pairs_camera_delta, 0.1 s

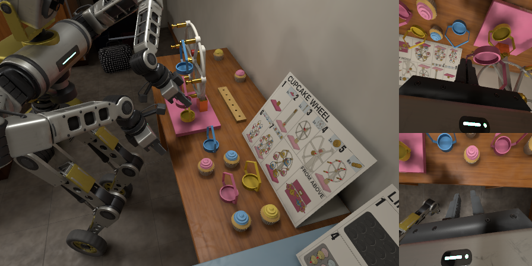R -124 46 832, 39 53 75, 50 57 -65, 24. L -42 -105 914, 57 47 68, -27 -67 69, 2. Base. Camera 768, 0 -72 -70

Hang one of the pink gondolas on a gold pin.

R: position x=+0 y=+0 z=+0 | L: position x=+16 y=-1 z=+6 grip=-2 | base forward=+0 left=+0 turn_left=+0.0
